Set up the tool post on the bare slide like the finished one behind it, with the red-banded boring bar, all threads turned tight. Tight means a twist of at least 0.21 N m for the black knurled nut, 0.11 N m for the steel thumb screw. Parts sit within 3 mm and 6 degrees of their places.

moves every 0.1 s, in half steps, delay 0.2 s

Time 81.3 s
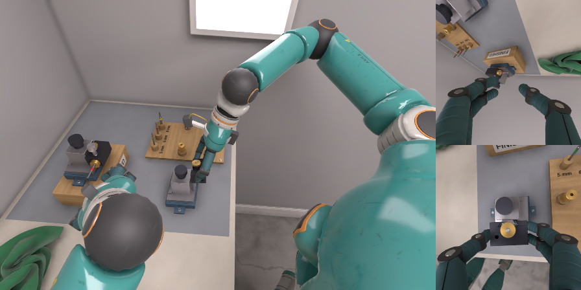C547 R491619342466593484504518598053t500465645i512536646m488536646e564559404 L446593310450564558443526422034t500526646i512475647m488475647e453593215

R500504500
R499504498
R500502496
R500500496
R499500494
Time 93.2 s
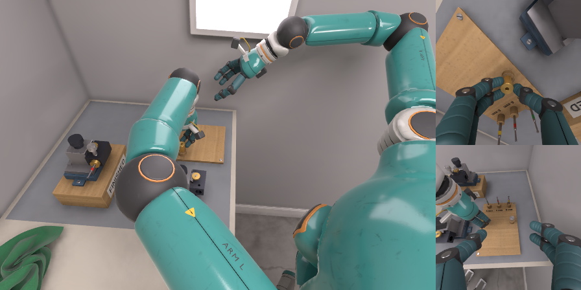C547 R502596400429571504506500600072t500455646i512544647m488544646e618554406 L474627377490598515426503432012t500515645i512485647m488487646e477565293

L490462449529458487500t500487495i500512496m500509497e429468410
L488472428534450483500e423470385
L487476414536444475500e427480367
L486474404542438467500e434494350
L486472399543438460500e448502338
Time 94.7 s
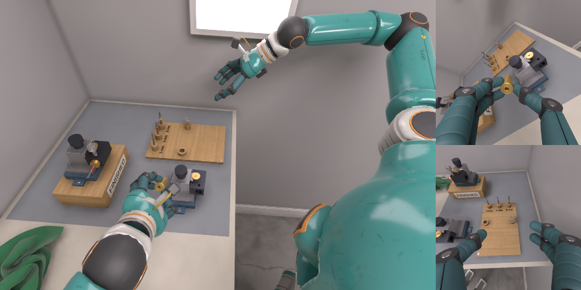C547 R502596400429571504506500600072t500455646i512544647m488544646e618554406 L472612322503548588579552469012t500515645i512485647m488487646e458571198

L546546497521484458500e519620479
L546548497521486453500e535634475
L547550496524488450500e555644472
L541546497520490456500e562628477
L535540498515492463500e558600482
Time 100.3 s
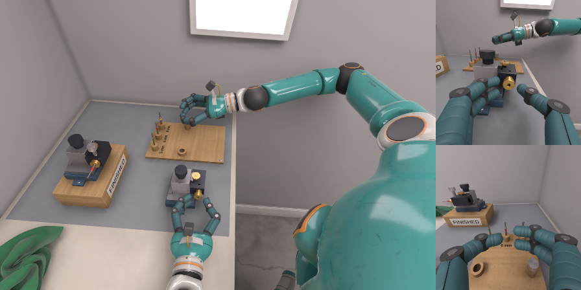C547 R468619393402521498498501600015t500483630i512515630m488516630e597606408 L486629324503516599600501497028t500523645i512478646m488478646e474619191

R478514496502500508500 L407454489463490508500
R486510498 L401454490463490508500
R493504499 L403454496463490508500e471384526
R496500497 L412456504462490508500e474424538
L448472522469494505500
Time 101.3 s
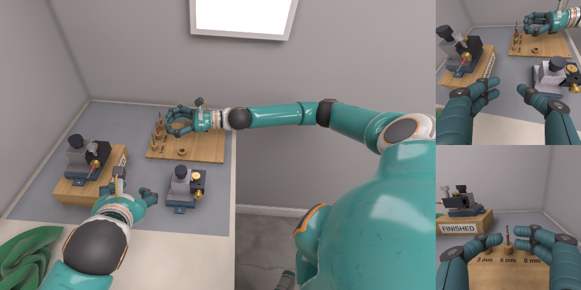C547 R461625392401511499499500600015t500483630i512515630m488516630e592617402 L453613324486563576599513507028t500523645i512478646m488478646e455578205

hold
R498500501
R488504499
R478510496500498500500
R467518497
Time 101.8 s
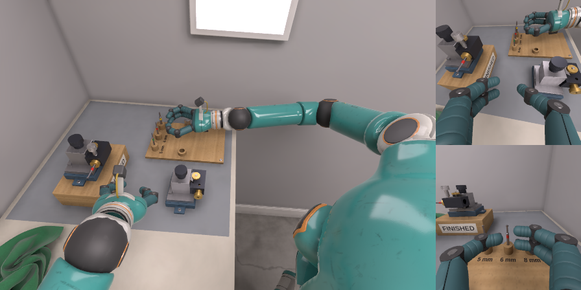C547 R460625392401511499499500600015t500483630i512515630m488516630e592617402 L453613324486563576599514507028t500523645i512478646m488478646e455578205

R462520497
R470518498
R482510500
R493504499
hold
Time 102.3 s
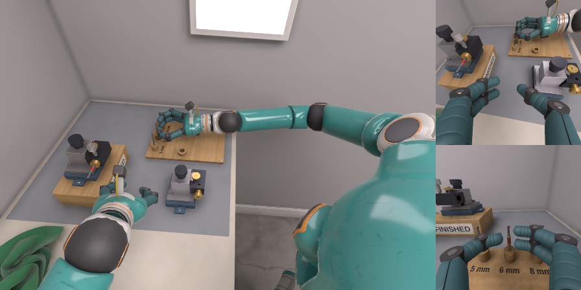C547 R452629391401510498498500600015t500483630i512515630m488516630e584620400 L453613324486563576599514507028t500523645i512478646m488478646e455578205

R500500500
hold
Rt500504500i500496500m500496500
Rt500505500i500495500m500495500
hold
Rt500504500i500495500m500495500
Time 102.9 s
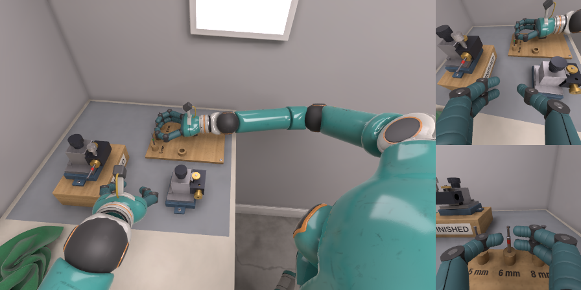C547 R452630391401510498498500600010t500486630i512513630m488513630e584620400 L453613324486563576599514507028t500523645i512478646m488478646e455578205

Rt500503500i500495500m500495500
Rt500503500i500495500m500495500
Rt500504500i500495500m500495500
Rt500504500m500501500
Rt500501498i500499499m500498498
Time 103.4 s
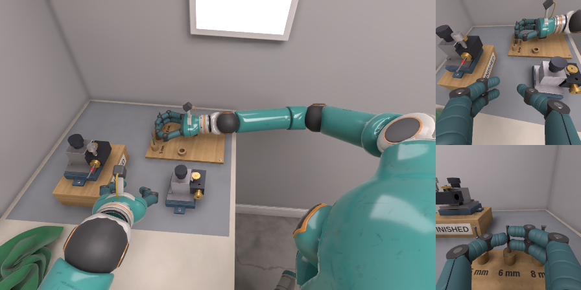C547 R452630391401510498498500600000t500490630i512507631m488508631e584620400 L453613324486563576599514507028t500523645i512478646m488478646e455578205

Rt500503496i500498497m500496497
Rt500504496i500496497m500495497
hold
Rt500505497m500495498
hold
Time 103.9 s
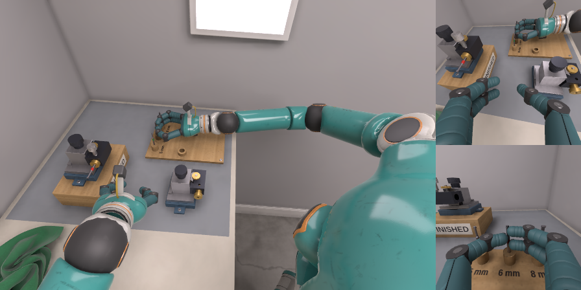C547 R452630391401510498498500600000t500490629i512506630m488508630e584620400 L453613324486563576599514507028t500523645i512478646m488478646e455578205

hold
R500492500
R500480500
R500468500
R500460496504500498500
R510454475515498490500
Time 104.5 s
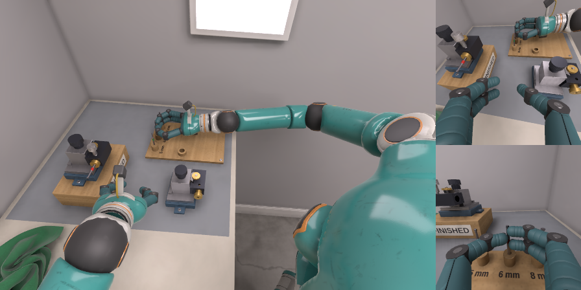C547 R452627391401511498498500600000t500490629i512506630m488508631e584617401 L453613324486563576599514507028t500523645i512478646m488478646e455578205

R521454453528498481500e497412538
R533464429537496476500e492408533
R542476411541494475500e486418521
R544482406540492473500
R542480407537490472500
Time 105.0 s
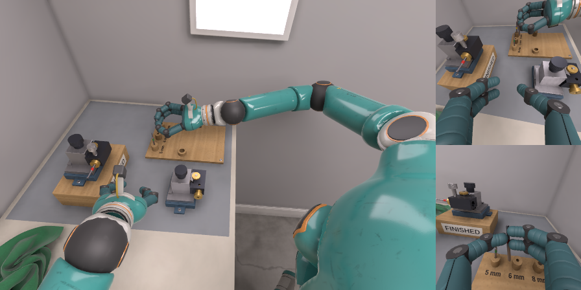C547 R457617379403525499494478597000t500490629i512506630m488508631e582598408 L453613324486563576599513507028t500523645i512478646m488478646e455578205

R543484404537488472500
R542480402537486472500e436436490
R542480402536484470500e428432483
R543480404535482471500e423436472
R543480404535480471500e418438463
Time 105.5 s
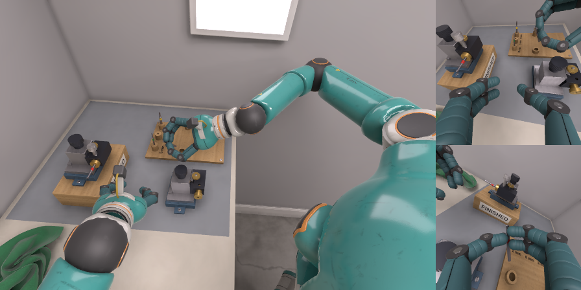C547 R470612353412548503474449582000t500490629i512506630m488508631e568581407 L453613324486563576599514507028t500523645i512478646m488478646e455578205

R541482405532480470500e413438453
R543480404532478470500e414434441
R543484404532476470500e417436430
R539492406531472468500e424440422
R535510415530470467500
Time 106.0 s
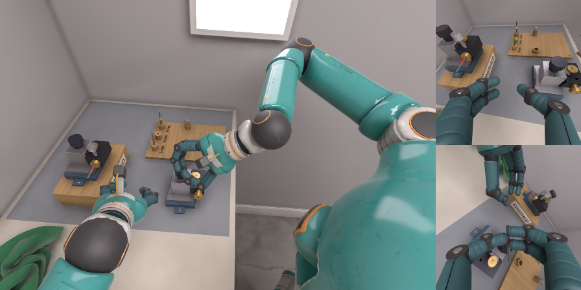C547 R482608327427568505445437555000t500490629i512506630m488508631e545564393 L453613324486563576599514507028t500523645i512478646m488478646e455578205

R524540441528470468500
R511568469525470469500 L500500500
R502582490519472472500
R499582498514474475500
R498564501510482484500
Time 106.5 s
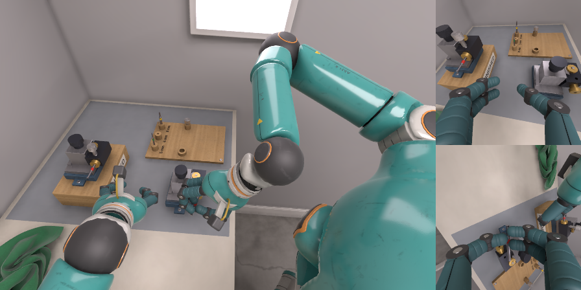C547 R489618311448585508417447519000t500490629i512506630m488508631e532562379 L453613324486563576599513507028t500523645i512478646m488478646e455578205

R498544501506490490500e493516495
R498526501e495506496
R500516500
R500506500500500500500
R500504500
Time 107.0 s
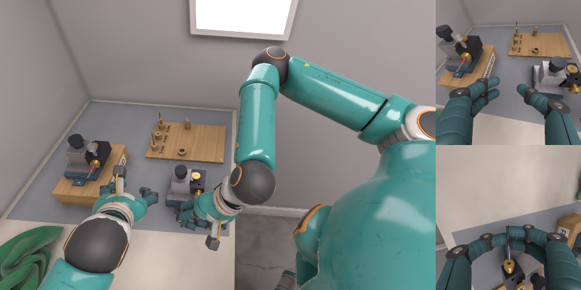C547 R489632311457590509410456506000t500490629i512506630m488508631e530567377 L453613324486563576599514507028t500523645i512478646m488478646e455578205

hold
hold
hold
R499502503500498500500
R498504505500496500500
R499502507m500495497
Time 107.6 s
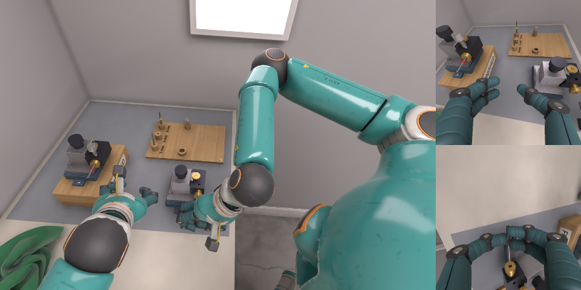C547 R489633311457590508410456505000t500490629i512506630m488508631e530567378 L453613324486563576599514507028t500523645i512478646m488478646e455578205

R498500510
R499500512
R502502513
R502500513
R500500513
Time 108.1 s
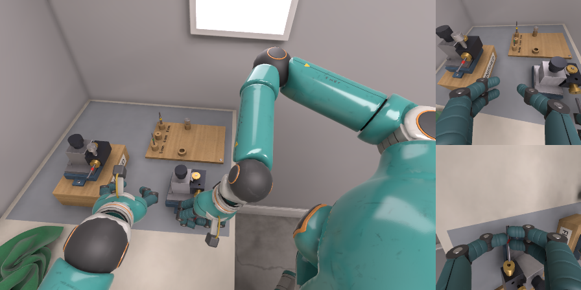C547 R489633313457590508410456504000t500490629i512506630m488508631e532568380 L453613324486563576599514507028t500523645i512478646m488478646e455578205

R499500512
R501500511
R502498513
R499500512
R499500507
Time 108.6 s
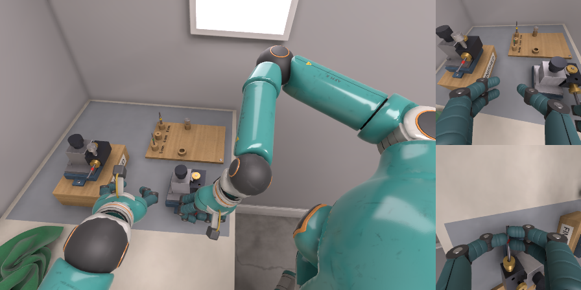C547 R489633317457590508410456504000t500490629i512506630m488508631e535568383 L453613324486563576599514507028t500523645i512478646m488478646e455578205

R500500504
hold
hold
hold
R499500507
R500500513
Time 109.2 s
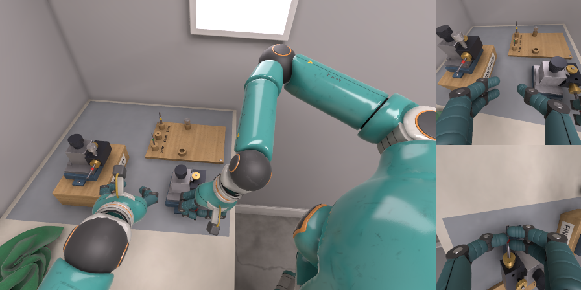C547 R489633318457590508410456504000t500490629i512506630m488508631e535568384 L453613324486563576599514507028t500523645i512478646m488478646e455578205

R500500522
R501500529
R503500528
R502500521500498500500
R501500515
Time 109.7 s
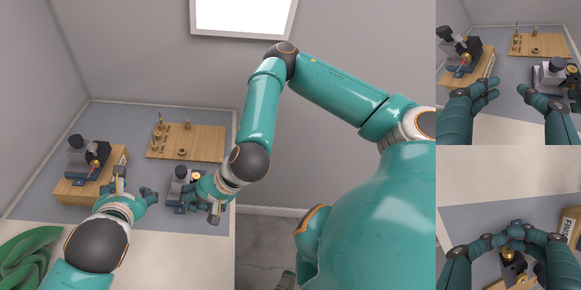C547 R489633324457590508410456504000t500490629i512506630m488507631e540568389 L453613324486563576599514507028t500523645i512478646m488478646e455578205

R500500509
hold
hold
R499500503
hold
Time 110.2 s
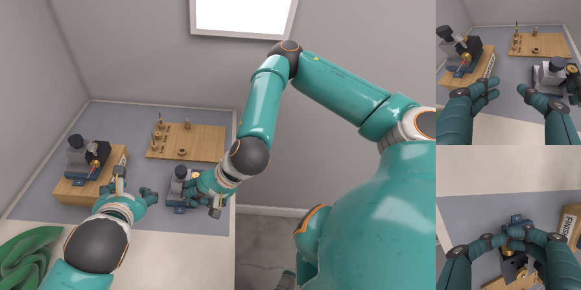C547 R489633326457590507410456503000t500490629i512506630m488507631e541568390 L453613324486563576599514507028t500523645i512478646m488478646e455578205

Rt500504498i500497499
Rt500501499i500499499m500499499
Rt500499500i500501500m500501500
Rt500498500i500502500m500503500
Rt500496500i500504500m500504500
Rt500495500i500505500m500505500
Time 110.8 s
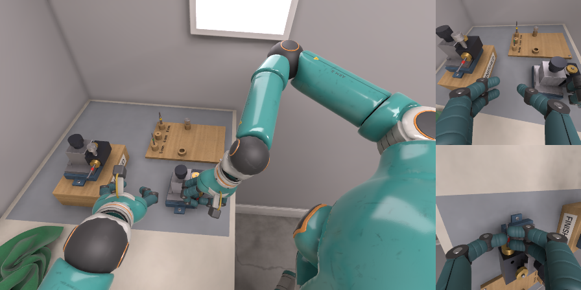C547 R489633326457590507410456503000t500490629i512507630m488508630e542568390 L453613324486563576599514507028t500523645i512478646m488478646e455578205

Rt500493500i500509500m500508500
hold
hold
Ri500503500
hold
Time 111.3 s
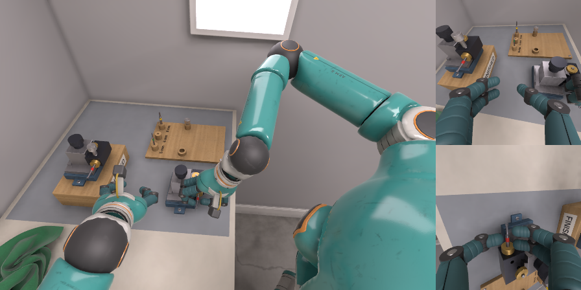C547 R489633326457590507410456503016t500482630i512516630m488516630e542568390 L453613324486563576599514507028t500523645i512478646m488478646e455578205

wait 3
R500498500
R504492500
R508484498
R514470497e504476500
R521454496e509462500
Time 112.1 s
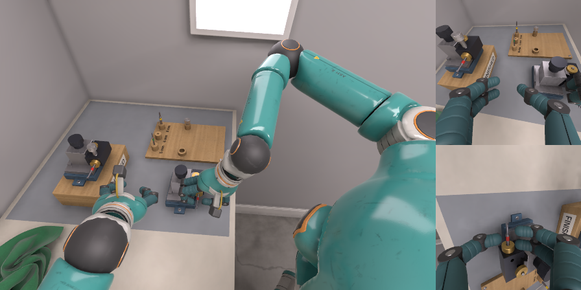C547 R491631326457590507410456503019t500481630i512517630m488517631e542567391 L453613324486563576599514507028t500523645i512478646m488478646e455578205

R525438496e513454500
R527428495
R524440494
R516456496
R508476498
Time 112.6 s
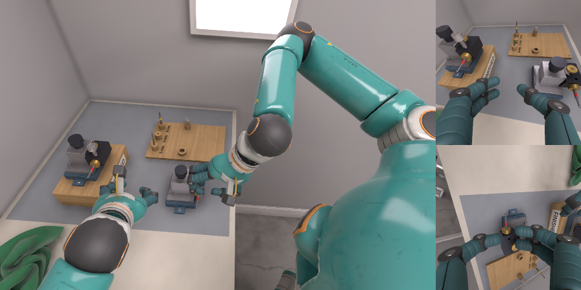C547 R497616325456590508410456503019t500481630i512518630m488517631e545555391 L453613324486563576599514507028t500523645i512478646m488478646e455578205

hold
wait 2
Rt500498502i500502502m500502502
Rt500486511i500514511m500514511
Rt500466518i500534518m500535518
Rt500455515i500544515m500544515
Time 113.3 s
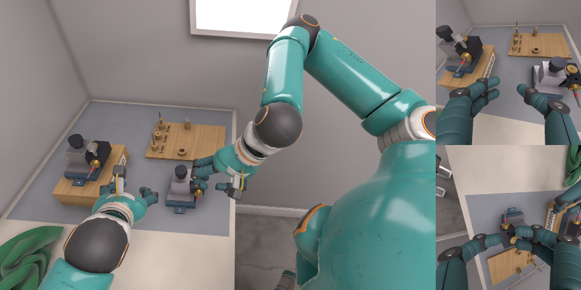C547 R498612325457590508410456503021t500480631i512518632m488518632e546553391 L453613324486563576599514507028t500523645i512478646m488478646e455578205

Rt500460506i500539506m500539506
Rt500476499
Rt500487497i500514497m500514497
hold
Ri500505499m500505499
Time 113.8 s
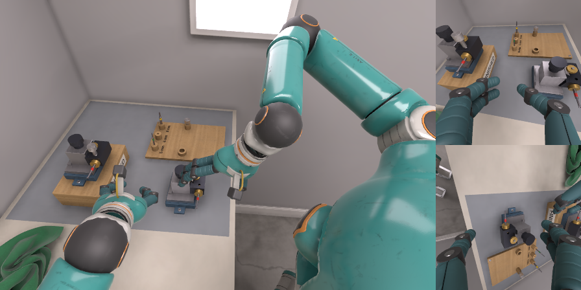C547 R498613325457590508410456503121t500429647i512568648m488568648e546553391 L453613324486563576599514507028t500523645i512478646m488478646e455578205

hold
R497500511504492498500t500511500i500491500m500491500
R491500531510478493500t500513500i500487500m500488500
R484500557516462487500t500512500m500489500
R479502578522444482500t500508499i500489499m500490499
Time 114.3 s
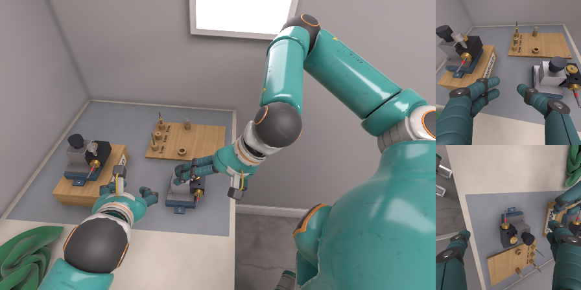C547 R497613328458590508409458495115t500434646i512566647m488566647e548554393 L453613324486563576599514507028t500523645i512478646m488478646e455578205

R475502591526432480500t500506500i500488500m500489500
R474502594524428481500t500505500i500488500m500489500
R472500595523426479500t500505500i500487500m500488500
R473500597521424480500t500506500i500488500m500488500e527500513
R473502597519422481500t500507500i500488500m500488500
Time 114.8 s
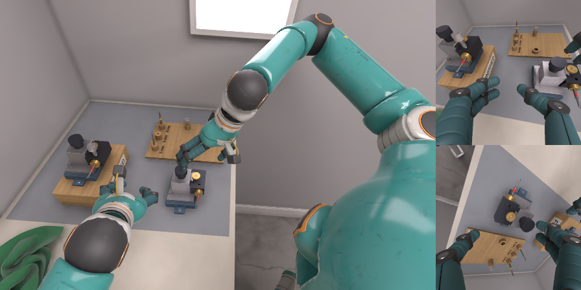C547 R491613349468595505422477442091t500443646i512551647m488552647e561556401 L453613324486563576599514507028t500523645i512478646m488478646e455578205

R473500597518422482500t500508500i500488500m500488500
R472502595515420481500t500509500i500488500m500488500
R472502595513420482500t500509500i500488500m500488500
R474502594511422483500t500509500i500489500m500488500
R474500594509422482500t500510500i500495500m500495500
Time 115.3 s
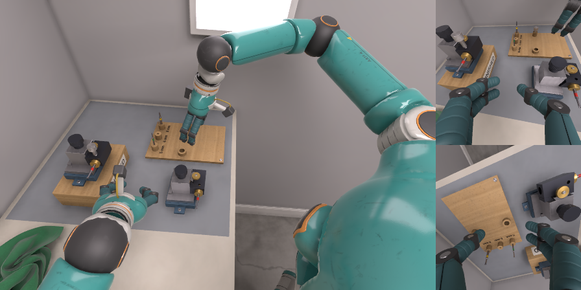C547 R483614376483598502480499402063t500454646i512533647m488535647e562559403 L453613324486563576599514507028t500523645i512478646m488478646e455578205

R474504594505420484500t500512500i500495500m500494500
R472508591503420485500t500512500e456510475
R478514576503428487500t500502500i500499500m500498500e455506474
R486520548502448490500t500504499i500496499m500495499e467512479
R493528522502470495500t500505500i500499500m500499500
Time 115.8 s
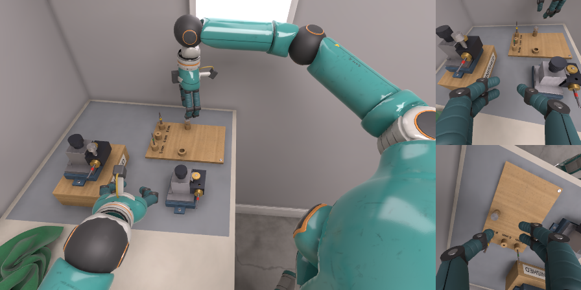C547 R477615401497600499551501414037t500470646i512524647m488524647e552562397 L453613324486563576599514507028t500523645i512478646m488478646e455578205

R497520508502486499500t500506499i500498500m500497499
R499512503t500501500i500501500m500501500
Rt500502500i500501500
hold
hold
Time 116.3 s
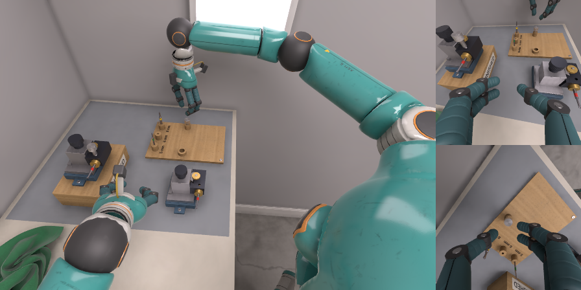C547 R475620406500600499567500426032t500474645i512523646m488522646e549565396 L453613324486563576599514507028t500523645i512478646m488478646e455578205

R498512501
R499524503
R499536503
R498542501501500502500
R498544501
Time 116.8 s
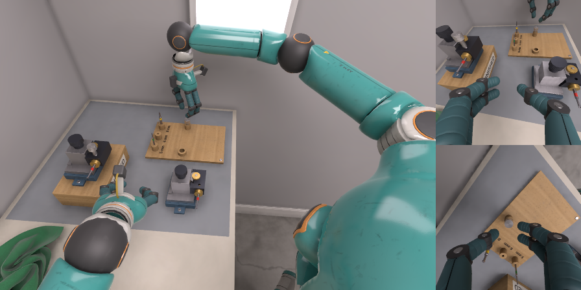C547 R475624406500600500567500426031t500476645i512523646m488523646e549567397 L453613324486563576599514507028t500523645i512478646m488478646e455578205

R499538503
R500526500
R500516500
R500506500
hold
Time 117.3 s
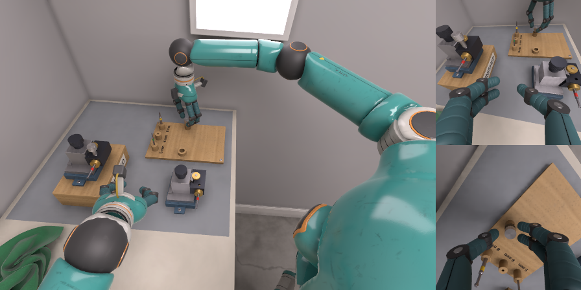C547 R475633406499600500567501426030t500476645i512523646m488523646e550572397 L453613324486563576599514507028t500523645i512478646m488478646e455578205

hold
Rt500508500i500492500m500492500
Rt500503499i500498500m500498500
Rt500513495i500490497m500490497
Rt500505500i500496500m500495500
Rt500502501m500497501
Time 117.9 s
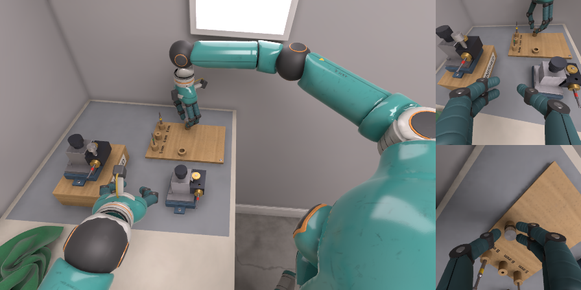C547 R475634406499600500567501426022t500480645i512519646m488519646e550572397 L453613324486563576599514507028t500523645i512478646m488478646e455578205

Rt500496502i500503501m500502501
Rt500509496i500493497m500493497
R500502500t500523488i500481492m500481492
Rt500530483i500476489m500476489
Rt500526486i500478491
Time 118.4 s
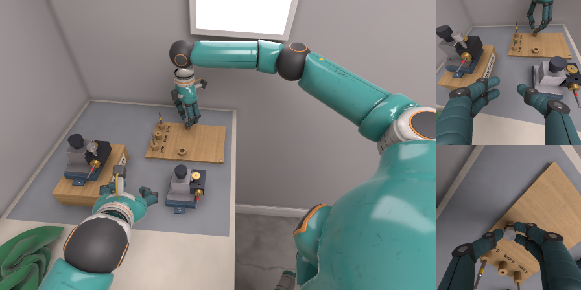C547 R475634406499600500567501426010t500487643i512514645m488514645e550572397 L453613324486563576599514507028t500523645i512478646m488478646e455578205

Ri500479491
hold
Rt500524486
Rt500523487
hold
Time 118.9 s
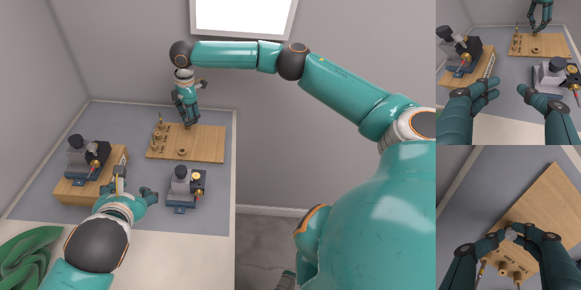C547 R475634406499600500567501426008t500488643i512513645m488513645e550572397 L453613324486563576599514507028t500523645i512478646m488478646e455578205

R500494500
R500484500i500480491m500479491
R500472500500498500500
R499462498500496500500
R503456480500484500500t500522488e507470501
R511458447500464500500
R519464418501450502500i500481492m500480491
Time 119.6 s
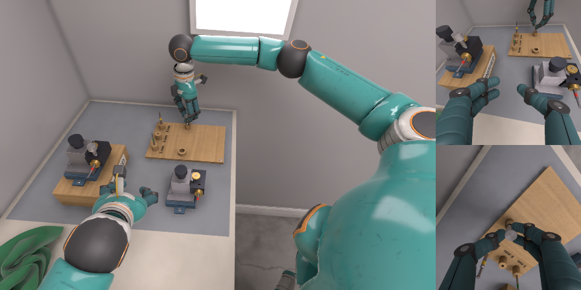C547 R475627406499600500569501428008t500488643i512513645m488513646e550568397 L453613324486563576599514507028t500523645i512478646m488478646e455578205

R521472401501446502500t500521489
R522476394500446500500
R521478392500446500500
R523480392500444500500e494482492
R524478393500444500500
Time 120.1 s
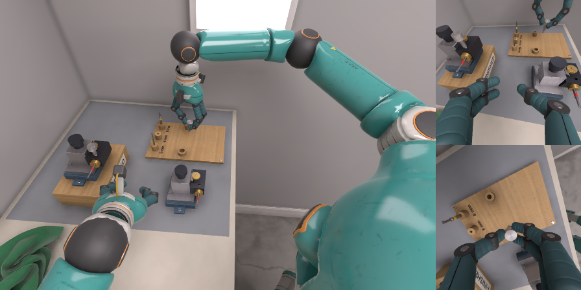C547 R480619381498600500594502467008t500488643i512513645m488513646e554563399 L453613324486563576599514507028t500523645i512478646m488478646e455578205

R522478394500446500500t500520490i500482492m500481491
R521480392500446500500
R521480392500446500500
R522484394503444501500e464486469
R517498415503452501500e468494473
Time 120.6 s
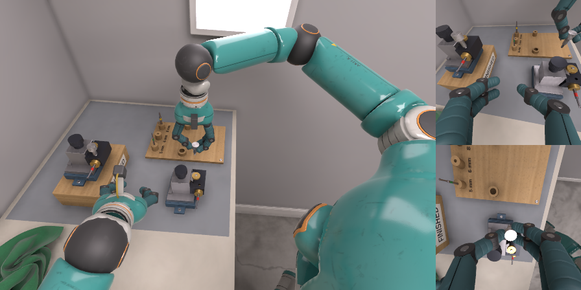C547 R487612349497600500597503524008t500488643i512513645m488513646e548559394 L453613324486563576599513507028t500523645i512478646m488478646e455578205

R510514450500468500500e482506487
R503522480497482499500e495510498
R501520497e498510501
R500512500
hold
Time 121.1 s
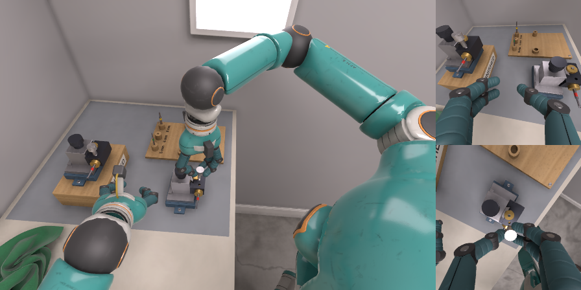C547 R490615336496600499587504550008t500488643i512513645m488513646e543560391 L453613324486563576599513507028t500523645i512478646m488478646e455578205

R500502500t500519490i500483492m500482491
hold
Rm500482492
Rt500520490
hold
